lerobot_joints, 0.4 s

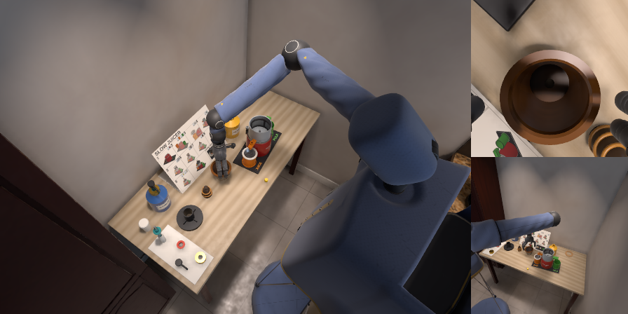R joints 88 24 -122 94 -57 -3 14, 741 -100 117, -1 1 -100, -82 57 2, 129, tips 0 -77 176, 15 75 178, -15 75 178. Torso joints 901. Base. Camera 103 435 1418, 39 -40 -83, -72 -69 0
{"j1.pos": 88.1, "j2.pos": 23.7, "j3.pos": -121.8, "j4.pos": 93.7, "j5.pos": -57.2, "j6.pos": -3.3, "j7.pos": 14.3, "grip.pos": 85, "thumb_x.pos": 0.0, "thumb_y.pos": -76.6, "thumb_z.pos": 176.3, "index_x.pos": 15.2, "index_y.pos": 74.7, "index_z.pos": 178.2, "middle_x.pos": -15.2, "middle_y.pos": 74.5, "middle_z.pos": 177.9, "t1.pos": 900.7, "forward.pos": 0.0, "left.pos": 0.0, "turn_left.pos": 0.0}

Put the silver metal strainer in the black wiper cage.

{"j1.pos": 87.0, "j2.pos": 23.4, "j3.pos": -121.9, "j4.pos": 92.7, "j5.pos": -56.6, "j6.pos": -3.8, "j7.pos": 13.7, "grip.pos": 84, "thumb_x.pos": 0.0, "thumb_y.pos": -76.5, "thumb_z.pos": 176.3, "index_x.pos": 15.2, "index_y.pos": 74.5, "index_z.pos": 178.1, "middle_x.pos": -15.2, "middle_y.pos": 74.8, "middle_z.pos": 177.8, "t1.pos": 900.6, "forward.pos": 0.0, "left.pos": 0.0, "turn_left.pos": 0.0}
